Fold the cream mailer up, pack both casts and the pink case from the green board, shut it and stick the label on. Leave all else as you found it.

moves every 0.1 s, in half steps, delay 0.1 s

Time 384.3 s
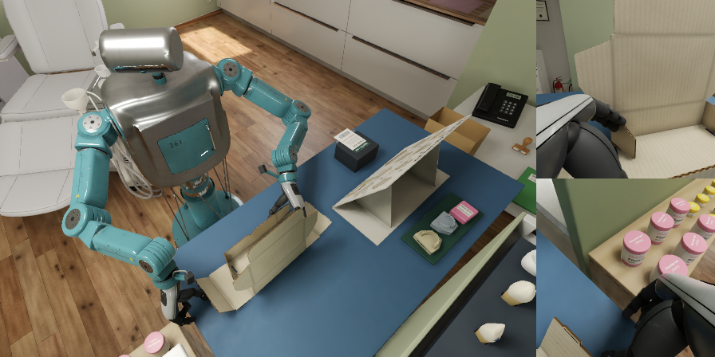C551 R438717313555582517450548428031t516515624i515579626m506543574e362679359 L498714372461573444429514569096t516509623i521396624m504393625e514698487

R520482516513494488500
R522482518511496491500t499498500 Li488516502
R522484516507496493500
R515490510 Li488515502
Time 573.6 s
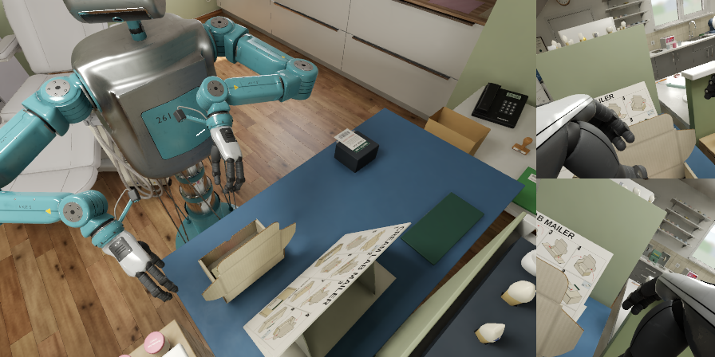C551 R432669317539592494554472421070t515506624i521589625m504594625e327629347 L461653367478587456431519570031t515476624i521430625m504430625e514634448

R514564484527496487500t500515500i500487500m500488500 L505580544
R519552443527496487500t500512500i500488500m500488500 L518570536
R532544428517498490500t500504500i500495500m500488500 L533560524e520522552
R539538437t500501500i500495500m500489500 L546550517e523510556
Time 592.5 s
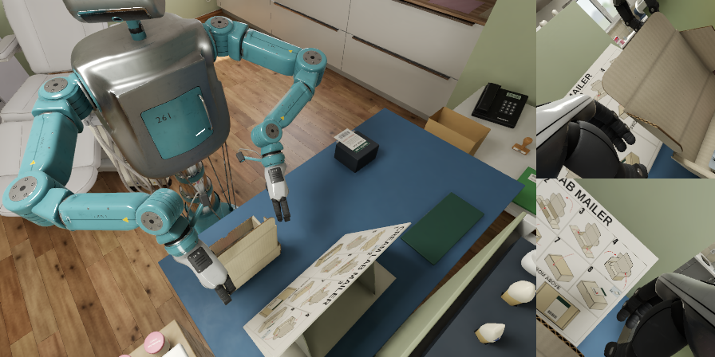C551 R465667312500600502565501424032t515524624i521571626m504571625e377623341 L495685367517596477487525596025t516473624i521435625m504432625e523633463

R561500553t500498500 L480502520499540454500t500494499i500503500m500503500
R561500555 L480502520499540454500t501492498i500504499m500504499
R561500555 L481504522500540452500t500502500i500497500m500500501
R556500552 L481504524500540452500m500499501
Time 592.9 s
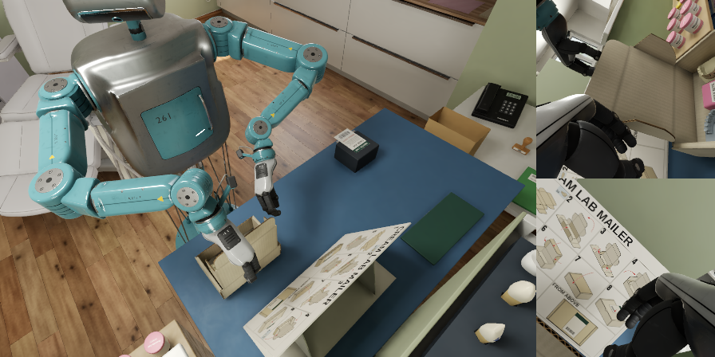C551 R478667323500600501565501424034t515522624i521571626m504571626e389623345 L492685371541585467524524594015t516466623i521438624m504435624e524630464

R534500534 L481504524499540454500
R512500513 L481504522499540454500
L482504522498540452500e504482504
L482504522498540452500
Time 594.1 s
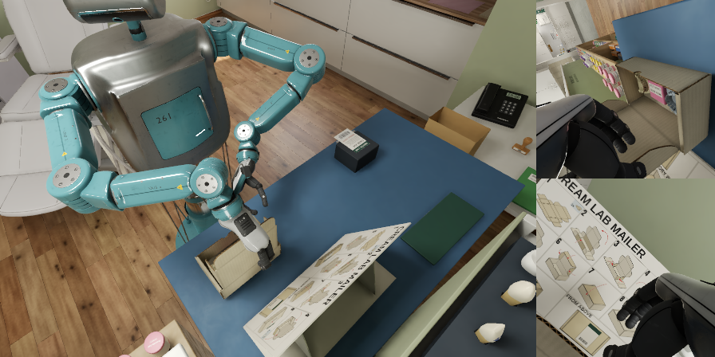C551 R482667328500600501565501424034t515522624i521571626m504571626e393623346 L480690371559543432580484558024t515473624i521433625m504434626e521628457

L510520465
L521520469
L526518469
L525518471
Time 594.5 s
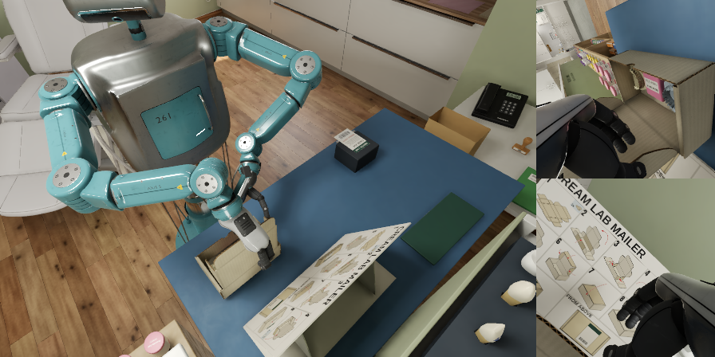C551 R482667328500600501565501424034t515522624i521571626m504571626e393623346 L483694364559543431580484558024t515473624i521433625m504434626e519631454

L514512482
hold
hold
hold
Lt500496501i500504501m500505500
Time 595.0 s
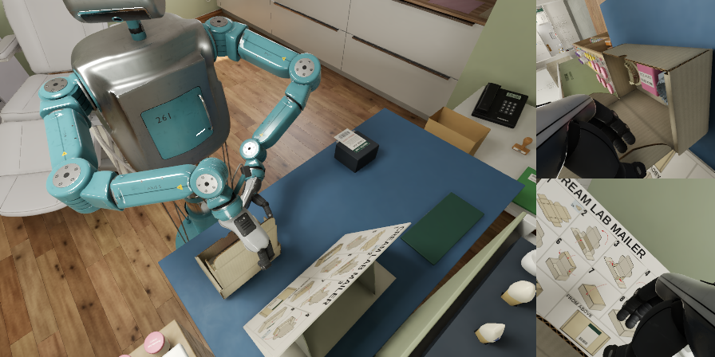C551 R482667328500600501565501424034t515522624i521571626m504571626e393623346 L485695362559543431580484558024t515473624i521433625m504434626e518632453

hold
Lt500496500i500505500m500506500
Lt500494500i500507500m500506500
Lt500494500i500507500m500506500
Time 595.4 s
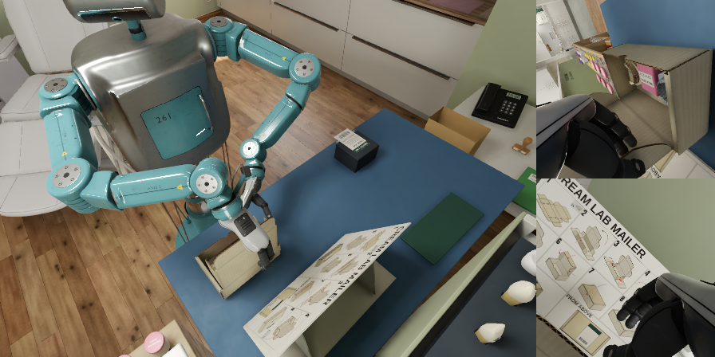C551 R482667328500600501565501424034t515522624i521571626m504571626e393623346 L485695362559543431580484558014t516468625i521439626m504440626e518632453

Li500506500m500506500
Lt500495500i500507500m500506500
Lt500495500i500507500m500506500
Lt499494499
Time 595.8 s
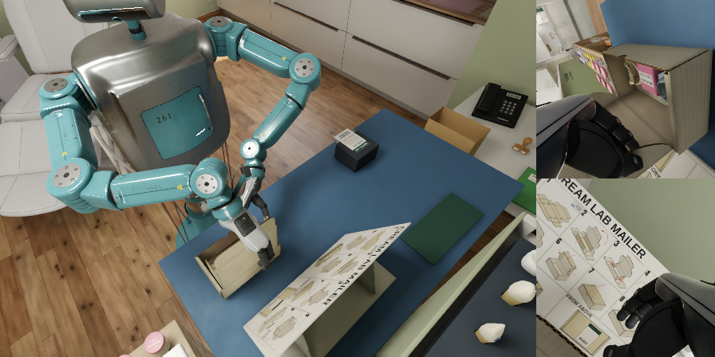C551 R482667328500600501565501424034t515522624i521571626m504571626e393623346 L485695362559543431580484558001t516463625i521446627m504447626e518632453

Lt500493497i499506497m500502498
Lt501482493i499512495m500504497
Lt503472486i498518491m500507495
Lt504469485i498518491
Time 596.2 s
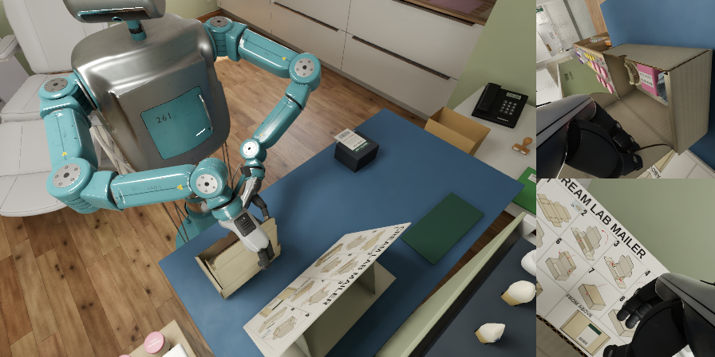C551 R482667328500600501565501424034t515522624i521571626m504571626e393623346 L485695362559543431580484558000t516462625i522449626m504450624e518632453

R498500502 Lt503468485i497519491m501507497
R489502511 Li497521490
R481506522500502500500 L500500500
R477504527500502502500
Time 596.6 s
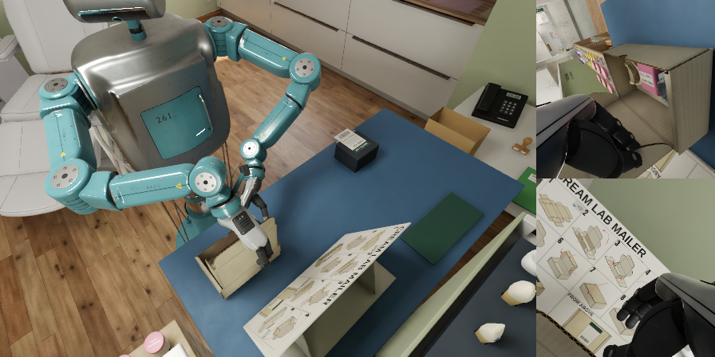C551 R480667330500600501564501423034t515522624i521571626m504571626e391624346 L485695362559543431580484558000t517460624i522448626m505450625e518632454

R475504527502500504500e483496492
R477508527504500504500e483496492
R477514527504500504500
R481520524505500505500
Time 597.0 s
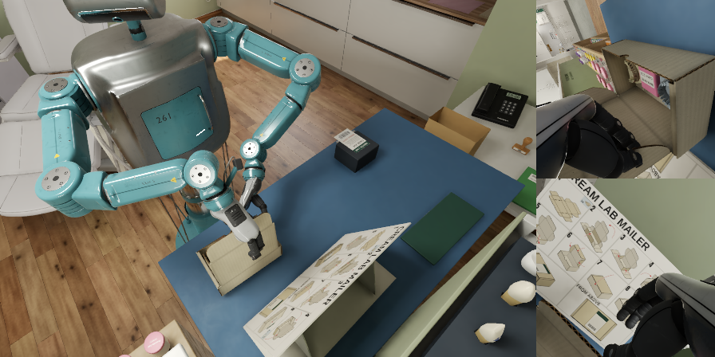C551 R475668336498600503564504423033t515523624i521571626m504571626e388624344 L485696362559543431580484558000t517460624i522448626m505450624e518632453

R482524522507500505500t500498500
R486528518509500507500
R489534513511500509500
R497536506514500512500
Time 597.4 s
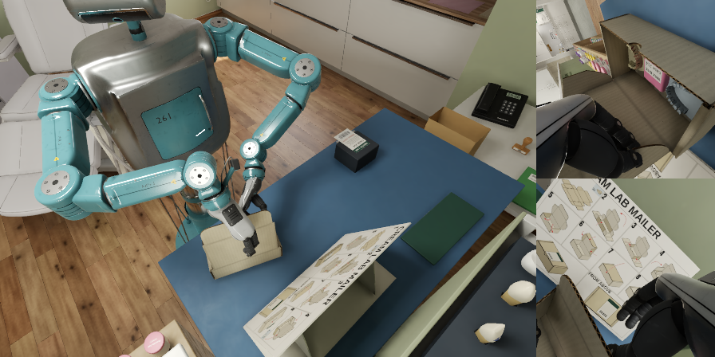C551 R472674340493599509564512424033t515523624i521571626m504571626e387626344 L485695362559543431580484558000t517460624i522448626m505450625e518632454

R500536500518500514500t500498501
R504536496520500516500
R505534495520500516500
R504520498511500511500t501499500
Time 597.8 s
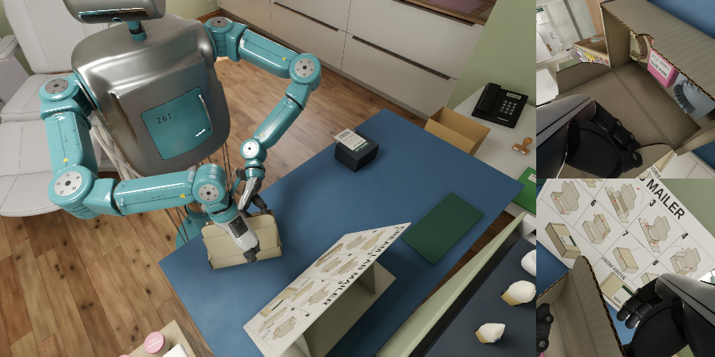C551 R472682340481596523561530427035t515521625i521571626m504571626e392629347 L485695362559543431580484558000t517460624i522448626m505450625e519632453

Rt501500500
Rt500501500
R500500500
hold
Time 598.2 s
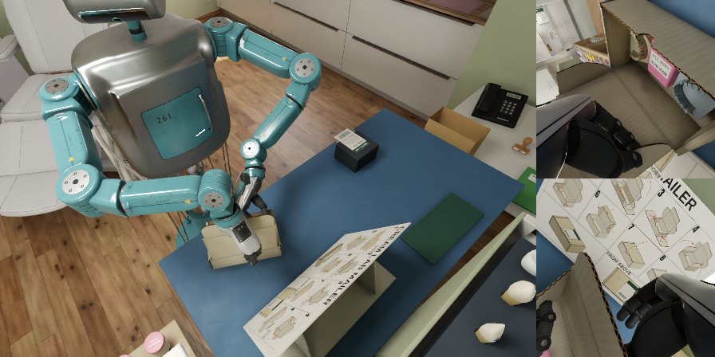C551 R472683340480595524561532427035t515522625i521571626m504571626e394629347 L485695362559543431580484558000t517460624i522448626m505450625e518632453

R495482495498504496500
R485456490491508493500
R478440484487512491500
R476438487487512491500e464466482 Li496522489
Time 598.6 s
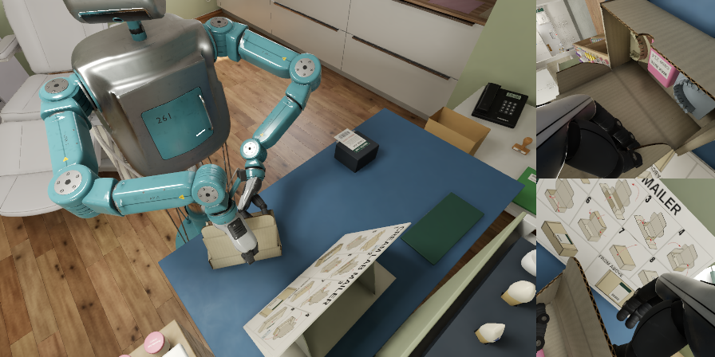C551 R470675338485597520558525423034t515522625i521571626m504571626e389626345 L485695362559543431580484558000t517460624i522448626m505450625e519632453

R473438493487514489500
R466436502487516489500
R462448517487514491500
R460464533491512495500
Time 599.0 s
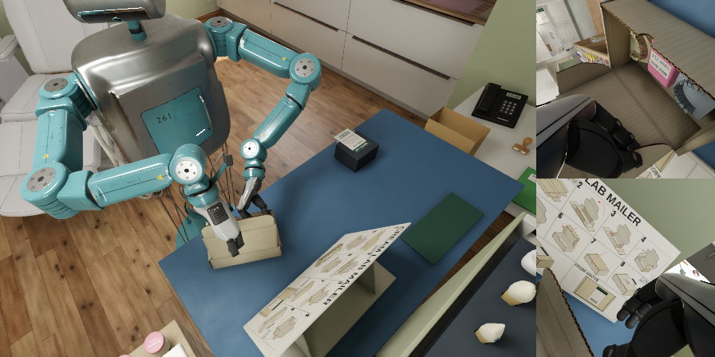C551 R463663338494599511551513415034t515522625i521571626m504571626e381621342 L485695362559543431580484558000t517461624i522448626m505450625e518632454

R463482545496506498500
R467500546
R478522535
R488540518
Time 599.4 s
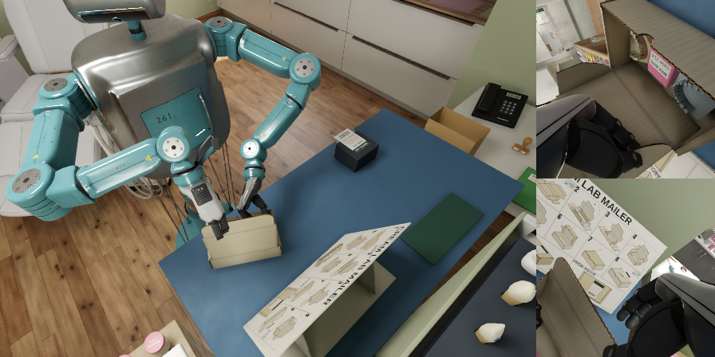C551 R457662346496600509549510413034t515522625i521571626m504571626e377621341 L485695362559543431580484558000t517461624i522448626m505450625e518632454

R498544500
R502538486
R505522473498498500500
R508508465496494498500e490496497
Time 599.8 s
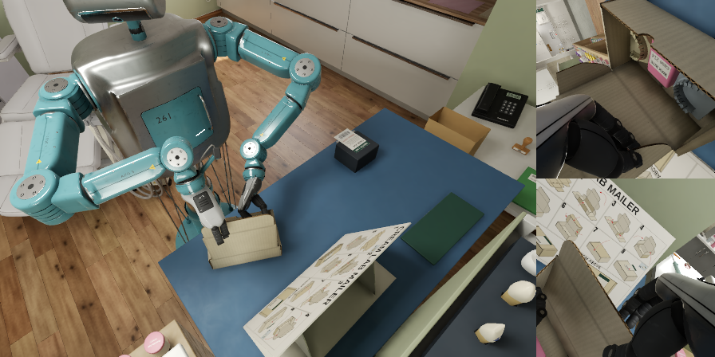C551 R457670344495599509549510414034t515522625i521571626m504571626e376625341 L485695362559543431580484558000t517461624i522448626m505450625e518632454

R509500461496492496500
R510498463496490496500 Lm499506497
R512498462496490496500t500501499
R514498462494490497500
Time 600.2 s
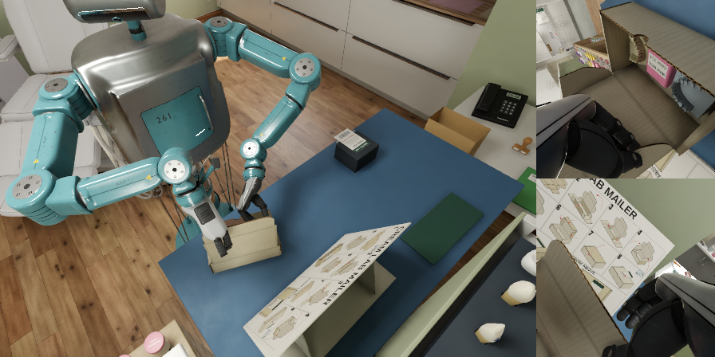C551 R459670336497600505555506417035t515521625i521571626m504571626e375624340 L485695362559543431580484558000t516461624i522448626m504450625e518632453

R516498464493490495500t500502499
R518498466495490495500
R520498465496490496500
R522500467496490496500
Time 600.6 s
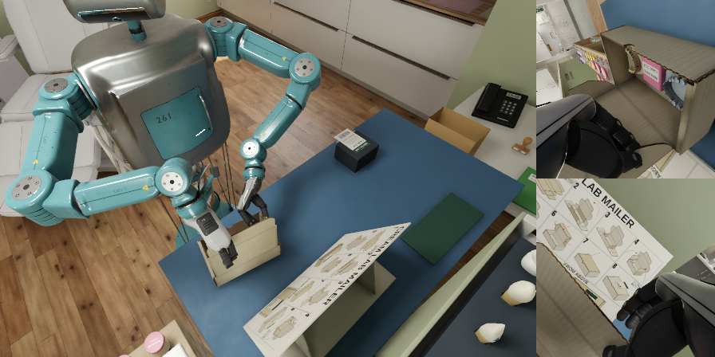C551 R463669328499600502561502421035t515522624i521571626m504571626e375625340 L485695362559543431580484558000t516461624i522448626m504450625e518632453

R518500478496494496500
Rt499502500
hold
R500500498
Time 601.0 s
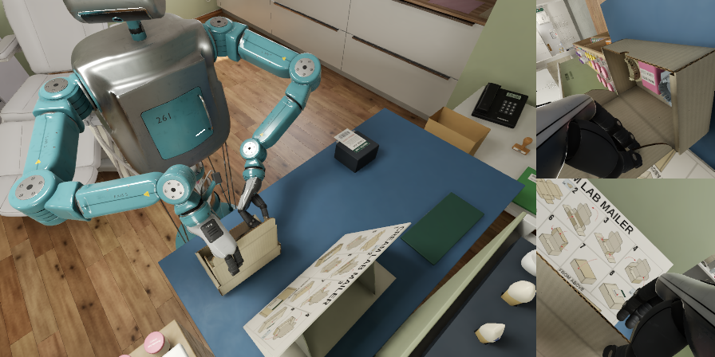C551 R465669326500600500563500423034t515522624i521571626m504571626e376625341 L485695362559543431580484558000t516461624i522448626m504450625e518632454

R500500498
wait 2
R500482514500504500500
R503464528500508500500
R524450531500506500500t500501500e533468506
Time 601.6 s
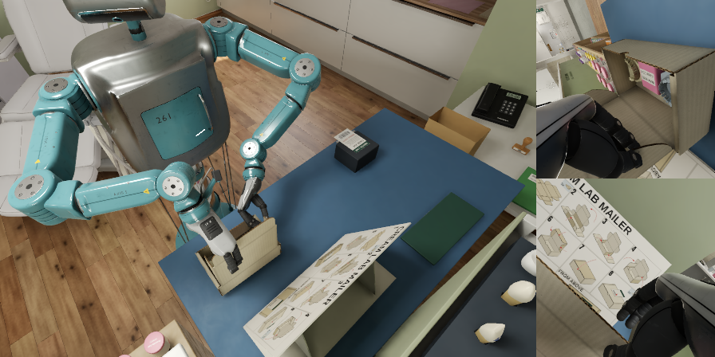C551 R465666328501600500561499421033t515523624i521571626m504571626e377623341 L485695362559543431580484558000t516461624i522448626m504450625e518632454

R547450525t501499500
R575466519
R591490519
R593508521500500500500
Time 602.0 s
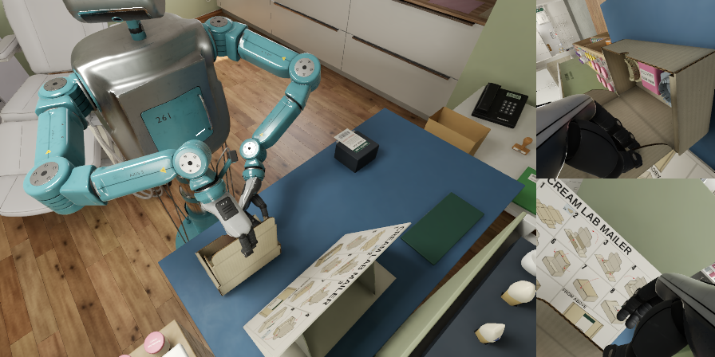C551 R479659333500600500560500420034t515522624i521571626m504571626e391619345 L485695362559543431580484558000t516461624i522448626m504450625e518632454

R585516524
R566530528 Lt502470485i497523488
R544542531
R516538530e513514511
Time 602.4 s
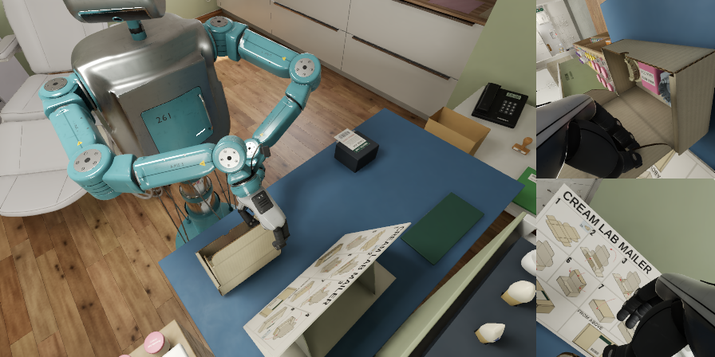C551 R493664339500600500560500420034t515522624i521571626m504571626e405621354 L485696362559543431580484558000t516461624i521448626m504450625e518632453

R495522529
R483508528500500500500
R479508531502500502500
R477510531504500504500t500499500
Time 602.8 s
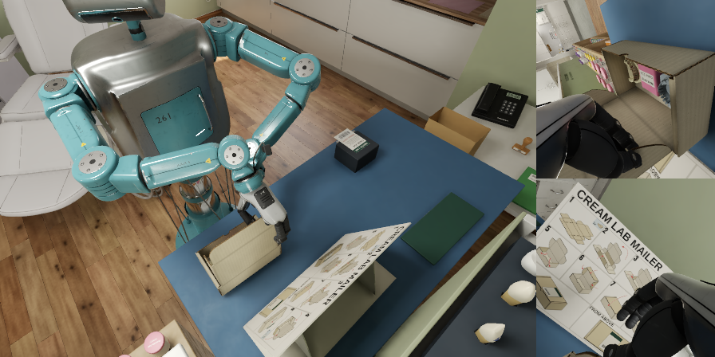C551 R491667345500600500560500420032t515524624i521571626m504571626e403622353 L485696362559543431580484558000t516460624i520448626m504450625e518632454

R477516531506500503500
R479524529506500503500
R481530524505500505500t500496501
R486534518507500507500
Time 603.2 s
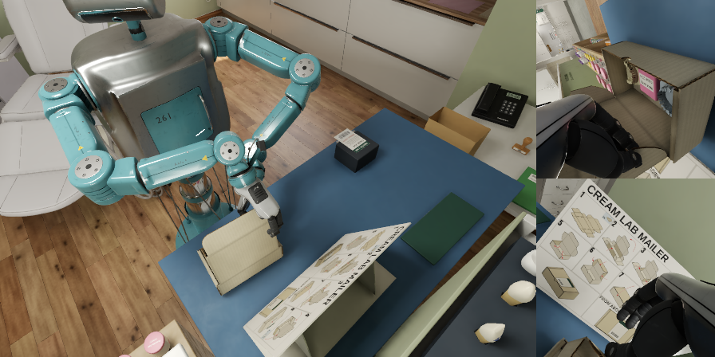C551 R487670350498600504560505420029t515527623i521571626m504571626e402624351 L484696362559543431580484558000t516460624i520447626m504450624e518632454

R489538513511500509500t500492502 Lt501471486m501505498
R493542509516500512500
R497546506520498514500t500489502
R500548502522498516500t500489501
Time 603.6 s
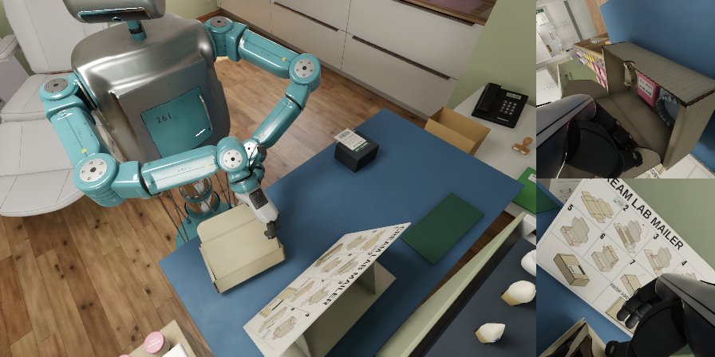C551 R486677352490598514559518421029t515527624i521571626m504571626e403627353 L484696363559543431580484558000t518460624i520447626m504450624e518632454

R504544500522500518500t500488501
R502532500514500512500t500487501 Lt498471486i498525488m500504499
Rt500487501
Rt500488501
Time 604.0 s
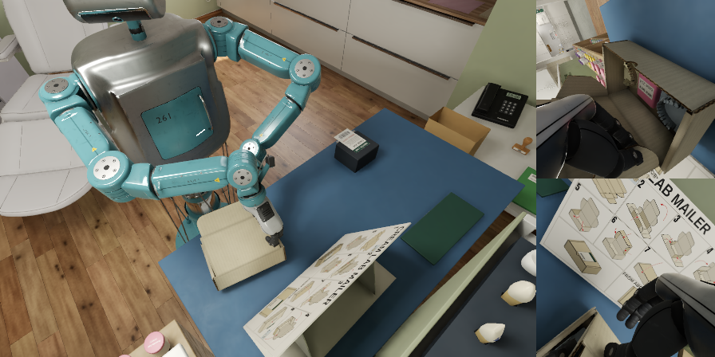C551 R486681351482595524557530423032t515524624i521571626m504571626e407629356 L484696363558543431580484558000t519459624i522446627m504450625e518632454

Rt500488501 Lt496473487i497527487
hold
Lt498476489i497524489
R498508500t499489501 Lt497488496i499511496m500502499
R501502490 Lt500500499i501500500m500499500
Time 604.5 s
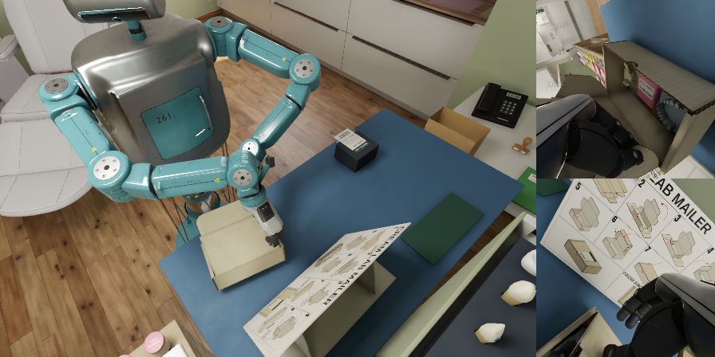C551 R486681351482595524557530423034t516522624i521571626m504571626e407629356 L484696363558543431580484558000t519459624i521446627m504451625e518632454

R504496483 Lt500501500i500499500
R506492479 Lt500501500i500498500m500498500
R507488475 Lt499501500i500498500m500498500
R508484469t499497501 Lt499503500i500495500m500496500
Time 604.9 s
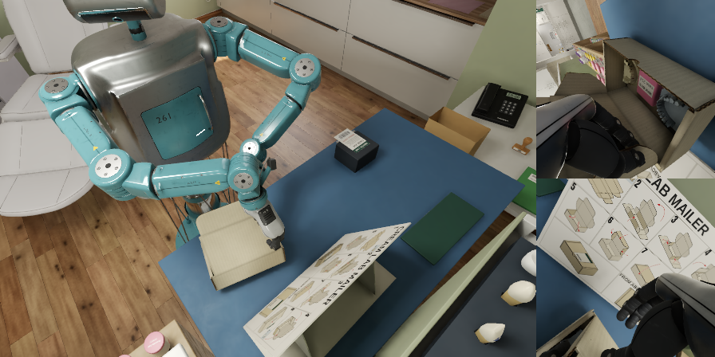C551 R487680347482595524557530424041t515515625i521571626m504571626e409627357 L485695362559543431580484558001t520462625i522444627m504448625e518632453

R507482461t499500501 Lt497510500i500490499m500489500
R505480457t500502500 Lt496517499i499486500m500488500
R503476455498502496500t500507499 Lt496513499i499492499m500488500
R501472454493504495500t501507499 Lt498505500
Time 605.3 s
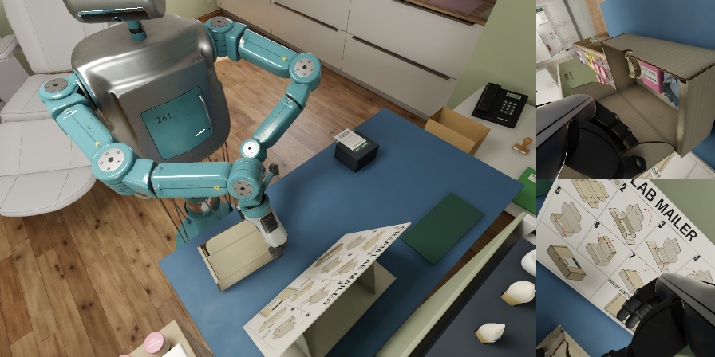C551 R489676339482595524557530424041t515515625i521571626m504571626e411624359 L485695362559543431580484558023t517473624i521432627m504438625e518632453

R494466452487506491500t500506499e482478482 Lt499499500
R488460453480508488500
R480454464478508486500t500502500
R473448477480508486500
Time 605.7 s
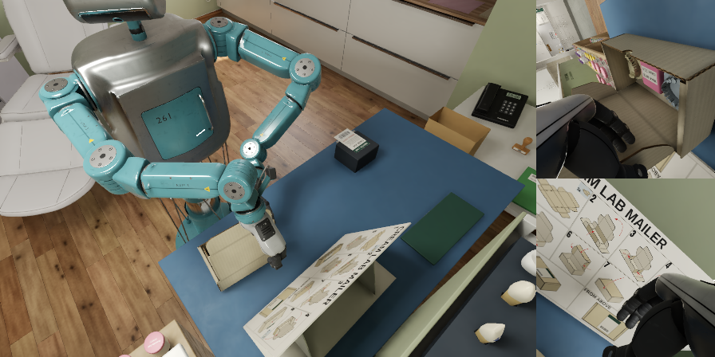C551 R488669329490598515555518418034t515522624i521571626m504571626e405620354 L485695362559543431580484558028t515475624i521432626m504432625e518632453

R467442492480506486500
R462438501482506488500
R472454503487504491500
R488480501
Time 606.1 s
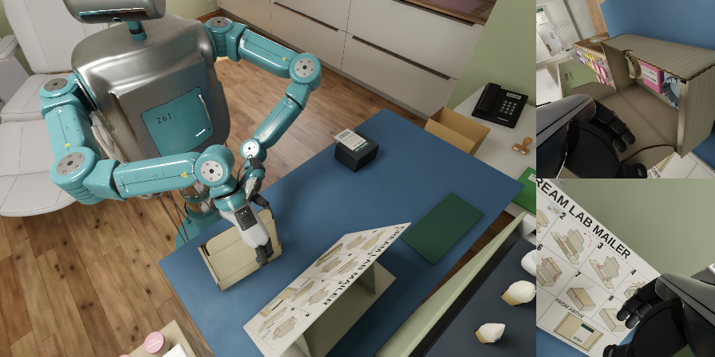C551 R481656327500600501552501415034t515522625i521571626m504571626e394617347 L485695362559543431580484558028t515475624i521432626m504432625e518632453

hold
hold
R492504533503498488500t500502500i500497500m500498500 L504500502498504498500i500502499m500501500
R484506566505496473500t500505500i500494500m500494500e447518476 L507502505496510496500t500496500i500506499m500505500
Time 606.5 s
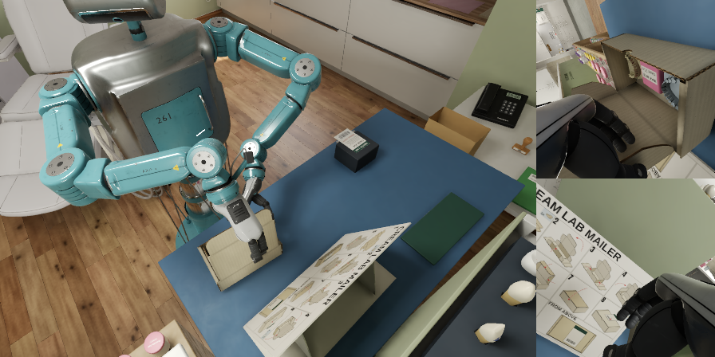C551 R480655328501600500552499414034t515523625i521571626m504571626e392617346 L485695362559543431580484558028t515475624i521432626m504432625e519632454

R480508583506496467500t500505500 L507502509494512497500i500505500
R482510583506496467500t500503499i500497499m500498499 L509504509494512497500m500505500
R485514574502496470500t501509498i500493498m500497499 L509504507494514497500t500497500i500504500m500505500
R487520560499496472500t500501500i500498500m500499500 L509504507493512495500t499497500i500505500m500505500
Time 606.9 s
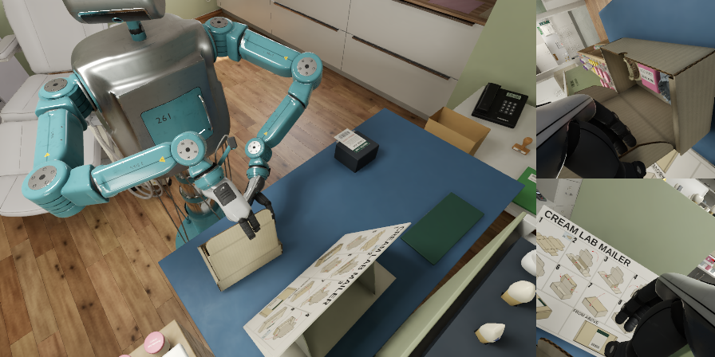C551 R477657344525597503553489416023t515527624i521565625m504566625e381624342 L487696363554538425584484552019t516471624i521437625m504438625e521634459

R492534537491496479500t500505499i500496499m500497499 L505502505496508496500t499497500i500505500m500505500
R497544512488498485500t500508498i499496499m500496499 Lt500497500i500505500m500505500
R502546500491498493500t500498500i500503500m500501500 Lt500497500i500505500m500505500
R504538498t500496501m500502501 Lt500496500i500505500m500505500
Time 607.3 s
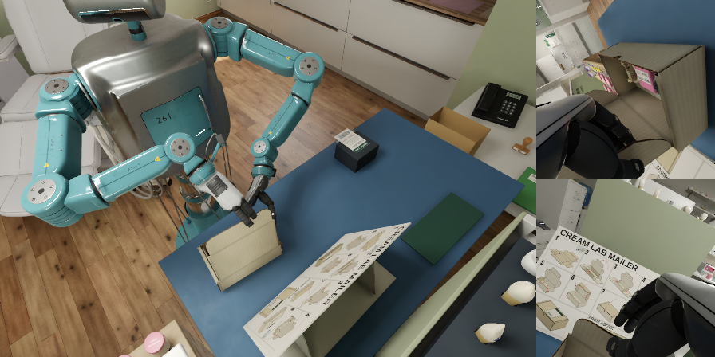C551 R476664351538592498552477418011t516535623i521560624m504563624e378632342 L487696364550535421586484548009t515468624i521443625m504444625e521635461

R502524498m500502501e500506502 Li500505500m500505500
Lt500496501i500504500
Lt500496501
Lt500496499i500504499m500502499
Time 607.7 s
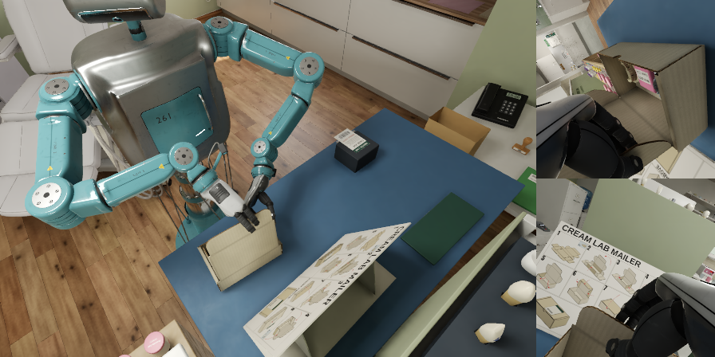C551 R477668350538592497553476419020t515529624i521565625m504565625e378632342 L487696364550535421586484548001t515465625i521448626m504449626e521635461

Lt502485494i499511495m500505497
Lt503475488i498518491m501509495
Lt503472486i498519490m501509495
R500500498 Lt503472487i498520491m501509496
Li497519491
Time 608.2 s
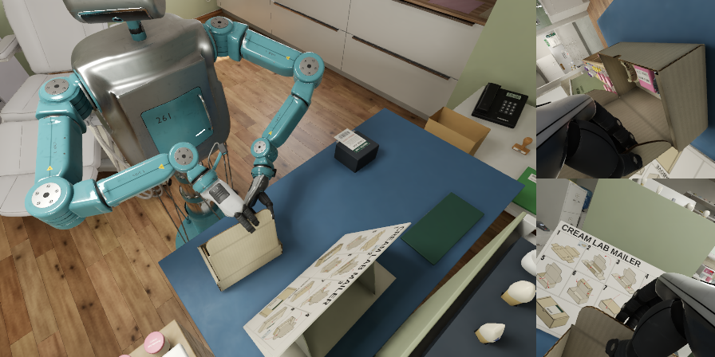C551 R477668350538592498553476418021t515529624i521565625m504565625e378632342 L487696364550535421586484548000t516462624i522450625m505451624e521635461

hold
hold
Rt500502500i500499500m500497500
Rt500504500i500496500m500495500
Rm500495500
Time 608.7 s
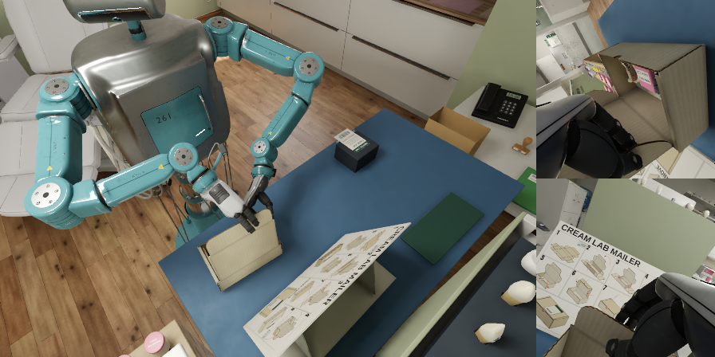C551 R477668350538592498553476418017t515531624i521564625m504562625e378632342 L487696364550535421586484548000t516463624i521450625m505451625e521635461

Rt500504500i500496500m500495500
Rt500503500i500496500m500495500
Rt500503500i500496500m500495500
Rt499503500i500496500m500495500
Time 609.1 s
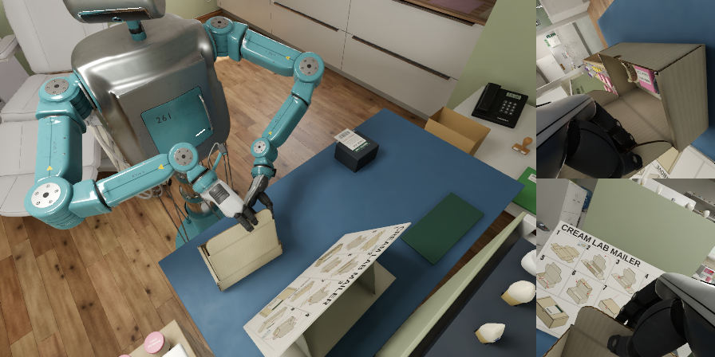C551 R477668350538592498553476418008t516535624i521559625m504556625e378632342 L487696364550535421586484548000t516463624i521450625m505451625e521635461

Rt499503500i500496500m500495500
Rt500504500i500496500m500499499
Rt500504500i500496500m500500499
Rt500502500i500496500
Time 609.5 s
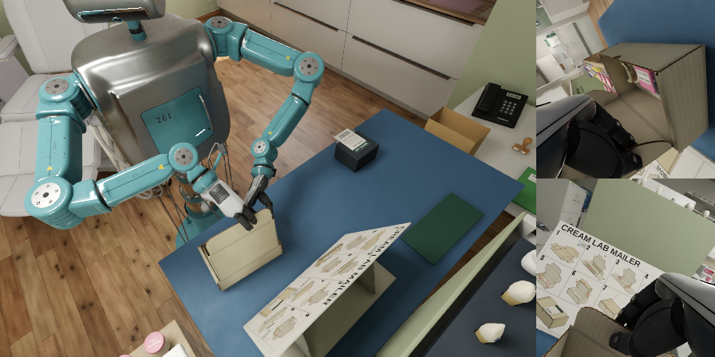C551 R477668350538592498553476418001t515538624i521554625m504554625e378632342 L487696364550535421586484548000t516463624i521450625m505451625e521635461

Rt500504499i500497499m500497499
Rt502515494i499491495m500493497
Rt503525489i498484492m500490496
Rt503527487i498483491m501490495
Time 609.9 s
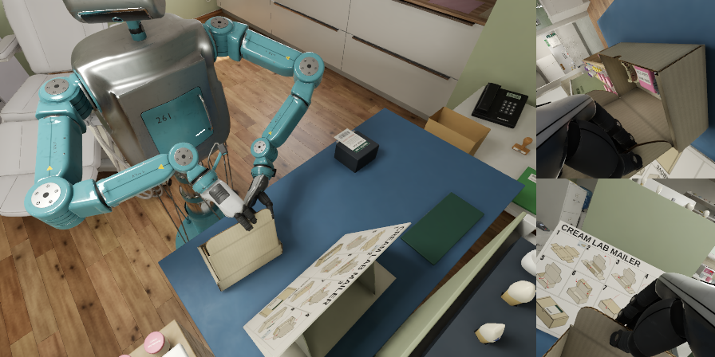C551 R477668350538592498553476418000t515540624i521553625m504553625e378632342 L487696364550535421586484548000t516463624i521450625m505451625e521635461

R500498500i499483492m501490495
hold
Rm500490495
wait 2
R500498502
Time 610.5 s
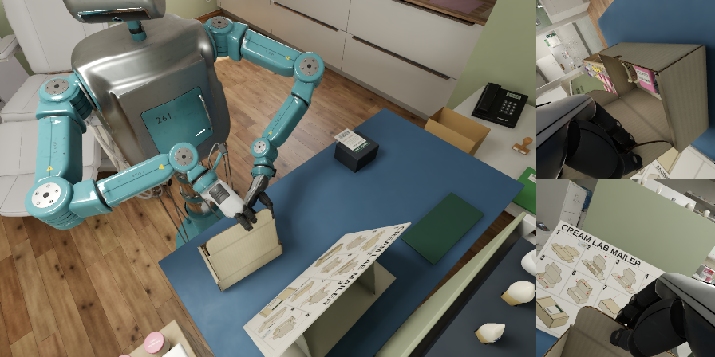C551 R477668350538592497553476418000t515541624i522553625m503553625e378632342 L487696364550535421586484548000t516463624i521450625m505451625e521635461

hold
hold
hold
R498500504489500493500
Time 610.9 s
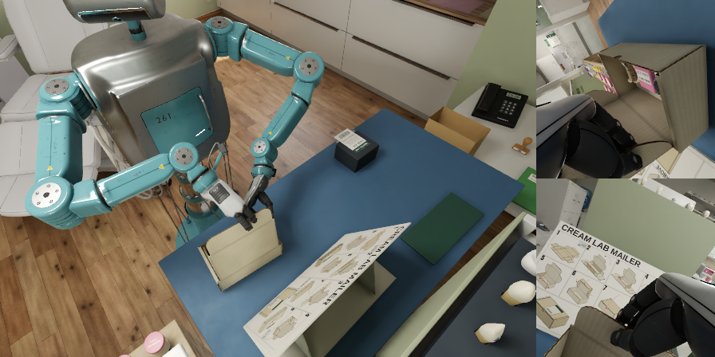C551 R477668350538592497553476418000t515541624i522553625m503553625e378632342 L487696364550535421586484548000t516463624i521450625m505451625e521635461

R495502511480500486500
R493504513476500483500
R495506513474500483500
R495506513474500483500
